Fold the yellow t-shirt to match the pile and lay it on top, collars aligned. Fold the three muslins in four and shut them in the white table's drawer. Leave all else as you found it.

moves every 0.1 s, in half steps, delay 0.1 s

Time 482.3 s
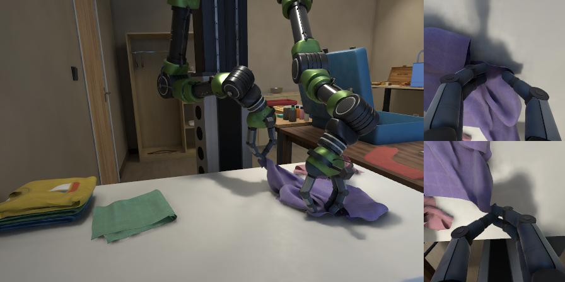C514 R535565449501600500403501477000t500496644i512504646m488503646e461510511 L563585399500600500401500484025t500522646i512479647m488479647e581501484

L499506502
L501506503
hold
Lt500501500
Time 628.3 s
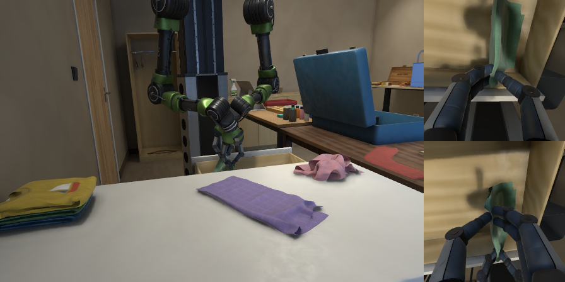C514 R514593514488599504403490478000t500488644i512505645m488504646e439520563 L507592544492599491403490478000t500509646i512493648m488492648e574519624

L500500500
hold
hold
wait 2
L502500501
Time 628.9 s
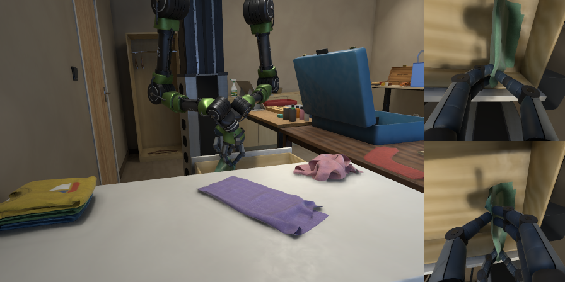C514 R514592514488599504403490478000t500488644i512505645m488504646e439520562 L508592544492599491403490478000t500509646i512493648m488492648e574519624

hold
hold
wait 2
R504502502 L504502502501500503500
R508506502499500502500 L508504502
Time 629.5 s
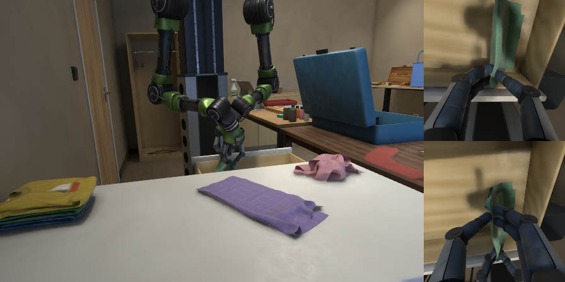C514 R514592514488599504403490478000t500488644i512505645m488504646e439520562 L508592544492599491403490478000t500509646i512493648m488492648e574518624

R510506503 L510506503
R512506504499500502500 L510506503499500502500
R512506504501500503500 L512508504
R512508504 L512508504499500502500
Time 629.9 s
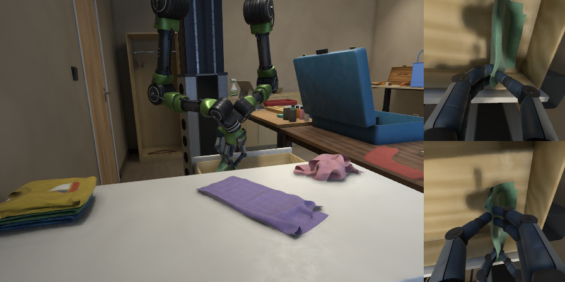C514 R516594514487599504403489478000t500488644i512505645m488504646e439521561 L510594544490599491403488478000t500509646i512493648m488492648e573518625

R511508501499500502500 L512508504501502503500
R512506504498500504500 L512508504
R512506504 L511506505501500503500
R512506504 L510506503
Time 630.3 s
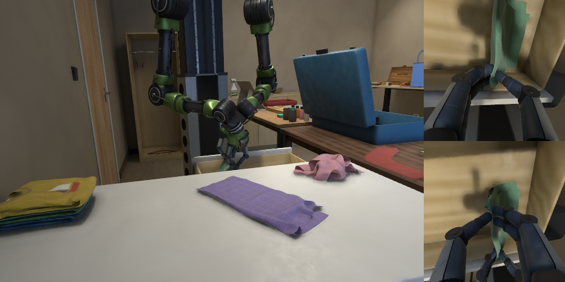C514 R518595515485599504403487478000t500488644i512505645m488504646e441521559 L512595545489599491403487479000t500509646i512493648m488492648e572518627

R510508503499500502500 L510506503499500502500
R510508503 L510508503499500502500
R512508504499500502500 L512508504
R512506504501500503500 L512508504501500503500
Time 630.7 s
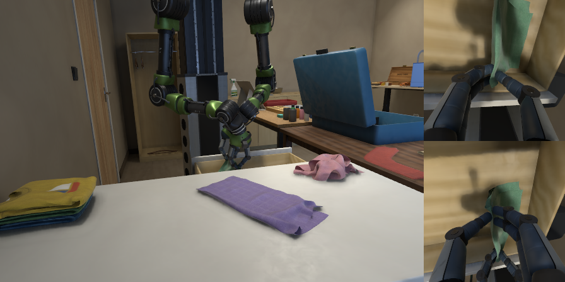C514 R520596515484599503404485478000t500488644i512505645m488504646e442522557 L514596545488599491403486479000t500509646i512493648m488492648e572517629

R512506504 L512508504
R510508503499500502500 L510508503499500502500
R510508503499500502500 L510508503499500502500
R510508503 L512508504
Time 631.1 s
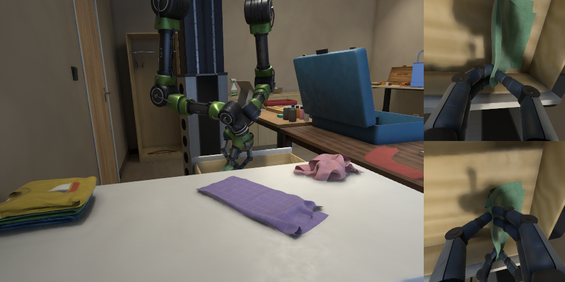C514 R522598516483598503404484478000t500488644i512505645m488504646e444522555 L516598546486599491404485479000t500509646i512493648m488492648e570517630

R512506504499500502500 L512508504501500503500
R510508503498500504500 L510508503
R510508503 L510508503499500502500
R510508503 L510508503499500502500
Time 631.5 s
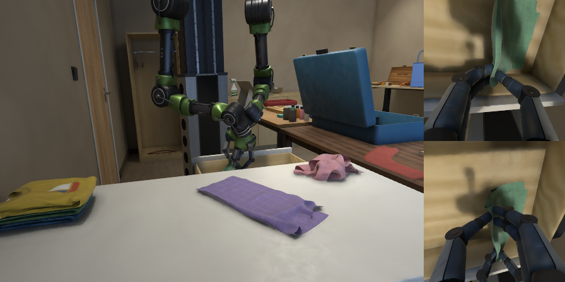C514 R524599516481598503404482478000t500488644i512505645m488504646e445523554 L518599546485598491404483479000t500509646i512493648m488492648e569517631

R512506504501500503500 L512508504
R512508504 L512508504501500503500
R510508503499500502500 L510508503
R510508503499498502500 L510508503
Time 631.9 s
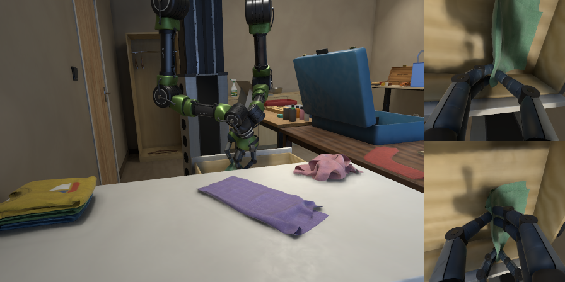C514 R526601517479598503404480478000t500488644i512505645m488504646e447523552 L520601547483598491404482479000t500509646i512493648m488492648e567517633

R510508503 L510508503499502502500
R510508503498500504500 L510508503
R510508503 L510508503498500504500
R510508503498500504500 L510508503
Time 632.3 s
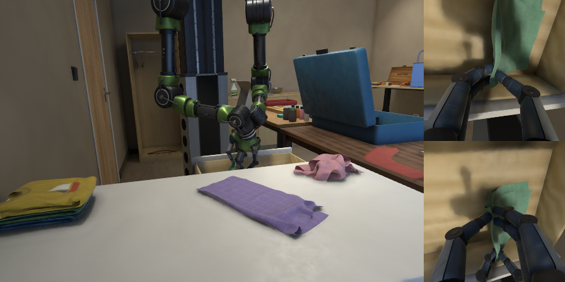C514 R528602517478597502405479478000t500488644i512505645m488504646e449524551 L521602547482598491404481479000t500509646i512493648m488492648e565517633

R510508503 L510508503
R510508503501500503500 L510508503499500502500
R510508503501500503500 L508508502
R510508503 L510510503501500503500
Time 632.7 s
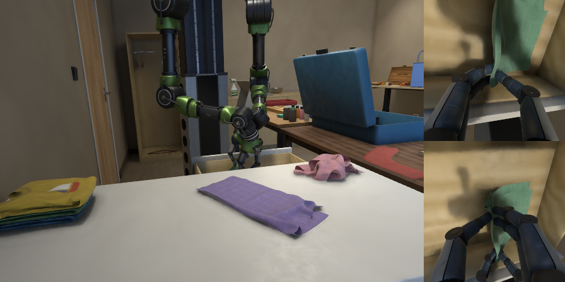C514 R530604517476597502405477478000t500488644i512505645m488504646e451524549 L523604548481598490404479479000t500509646i512493648m488492648e563516634

R510508503499500502500 L510510503
R510508503498500504500 L510508503499500502500
R510508503 L507508504499500502500
R510508503498500504500 L509508505
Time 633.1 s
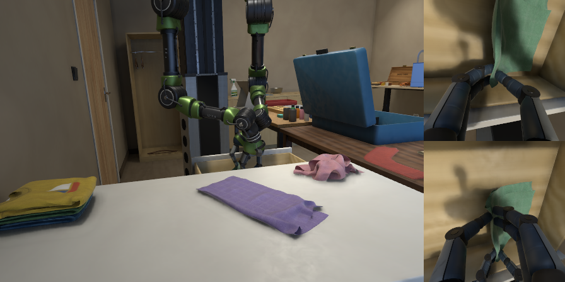C514 R532606518474597501406475478000t500488644i512505645m488504646e454524548 L525606548479597490405478479000t500509646i512493648m488492648e560517634

R509510505 L509510505499500502500
R510510503499500502500 L510510503499500502500
R510508503499500502500 L510510503
R508508502 L508508502499500502500
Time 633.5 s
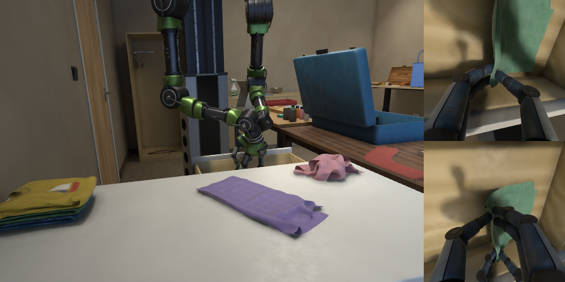C514 R534607518472596500406473478000t500488644i512505645m488504646e456524547 L527607548478597490405476479000t500509646i512493648m488492648e558517634

R508508502498500504500 L510510503501500503500
R508510502t500522489 L510510503
R510510503 L510510503499500502500
R510508503499500502500 L507508504499500502500
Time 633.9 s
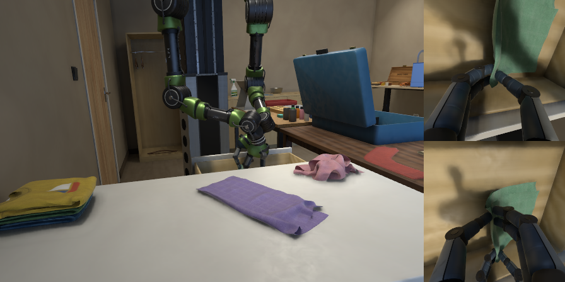C514 R535609519471596500407471478000t500488644i512505645m488504646e459524545 L529609549477597490405475479000t500509646i512493648m488492648e556517633

R509508505 L507508504499500502500
R510508503500500504500 L510508503
R510510503 L510510503499500502500
R510510503498500504500 L510510503
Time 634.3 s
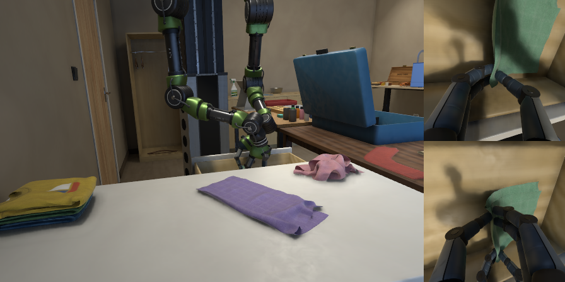C514 R537611519469595500407469478000t500488644i512505645m488504646e461524544 L530611549476596489406474479000t500509646i512493648m488492648e554517632

R508510502 L510510503501500503500
R510508503499500502500 L510508503
R510508503499500502500 L508508502499500502500
R510508503500500504500 L507508504499500502500
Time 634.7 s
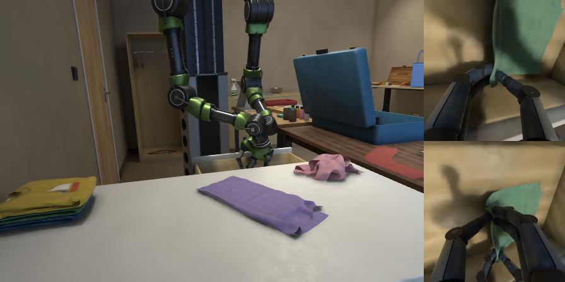C514 R539613519467594499408468478000t500488644i512505645m488504646e464524543 L532613550474596489406473479000t500509646i512493648m488492648e551518631

R510508503 L510508503
R510508503498500504500 L510508503499500502500
R510508503498500504500 L510508503498502504500
R507510504 L509510505
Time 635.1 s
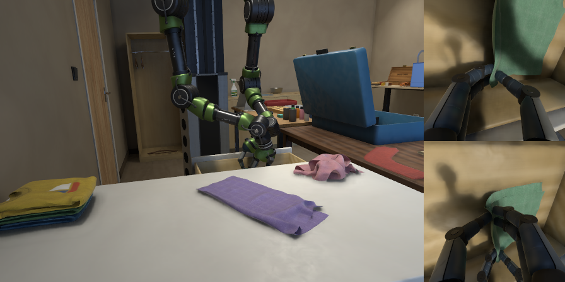C514 R541614520465594498409465478000t500488644i512505645m488504646e468524542 L534614550473596489406471480000t500509646i512493648m488492648e549518630

R510508503500500504500 L510510503499500502500
R510508503 L508508502
R510508503498500504500 L508508502501500503500
R510508503498500504500 L510508503
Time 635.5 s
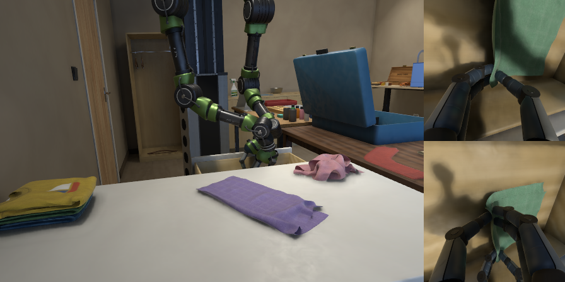C514 R543616520462593498410463478000t500488644i512505645m488504646e472523541 L536616550472595488407470480000t500509646i512493648m488492648e547518628

R510508503 L510508503
R510508503500500504500 L509508505499500502500
R507508504 L509508505
R510508503498500504500 L510508503499500502500
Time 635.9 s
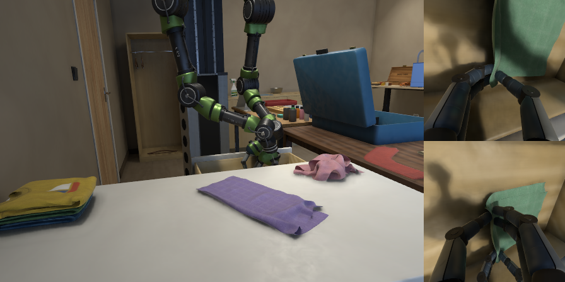C514 R544618521460592497411461479000t500488644i512505645m488504646e475523540 L538618551470595488407468480000t500509646i512493648m488492648e546519626

R505506503 L506508501499500502500
L504504502
R502500501
hold
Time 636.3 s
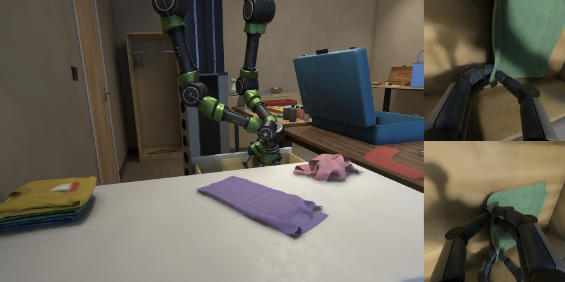C514 R546619521459591497411459479000t500488644i512505645m488504646e478522540 L539619551469594488408467480000t500509646i512493648m488492648e545519624

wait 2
R500500500t500519491i500487494m500485492 L500500500t500478488i500518490m500519490
R502502501t500507497i500498498m500498497 L502502501t500492494i500505495m500506495
Rt500495500i500510500m500511499 Lt500506499i500492498m500493498
R502502501t500492501i500514501m500515500 L502502501t500511500i500489499m500489499
Rt500490502i500514501m500515501 Lt500513502i500488501m500488501
